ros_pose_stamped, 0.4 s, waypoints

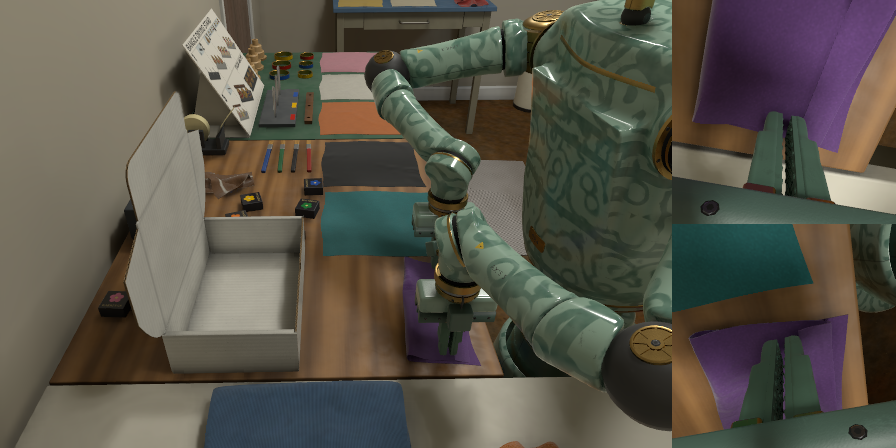R 328 -27 23, 0 0 -100, -99 12 0, 4. L 374 182 24, -1 0 -100, -99 12 1, 5. Base. Camera 617 721 648, -10 -82 -57, -99 12 0
right_pose: {position: {x: 0.3285, y: -0.0270, z: 0.0228}, orientation: {x: -0.663, y: 0.748, z: -0.002, w: 0.000}}
right_gripper: {position: 0.0041}
left_pose: {position: {x: 0.3743, y: 0.1825, z: 0.0238}, orientation: {x: 0.663, y: -0.749, z: -0.003, w: 0.003}}
left_gripper: {position: 0.0048}
base: {forward: 0.0000, left: 0.0000, turn_left: 0.000}

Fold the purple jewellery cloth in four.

right_pose: {position: {x: 0.3293, y: -0.0273, z: 0.0126}, orientation: {x: -0.663, y: 0.749, z: -0.003, w: 0.000}}
right_gripper: {position: 0.0071}
left_pose: {position: {x: 0.3754, y: 0.1826, z: 0.0137}, orientation: {x: 0.662, y: -0.749, z: -0.002, w: 0.003}}
left_gripper: {position: 0.0074}
base: {forward: 0.0001, left: 0.0001, turn_left: 0.000}
